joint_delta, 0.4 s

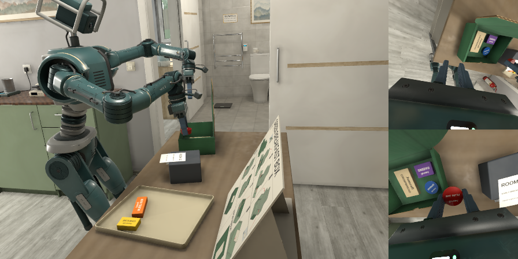R joints 71 40 -73 106 69 -94 63, 474 -160 122, 16 -1 -99, -2 -100 1, 42. L joints 104 50 -106 96 -66 70 -140, 486 190 183, -1 -34 -94, 0 -94 34, 24. Torso joints 430. Base. Camera 556 -1370 522, -4 95 -31, 100 2 -6

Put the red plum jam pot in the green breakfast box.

R489370452426450527555491 L501500501500501501500500 T499 B500500500
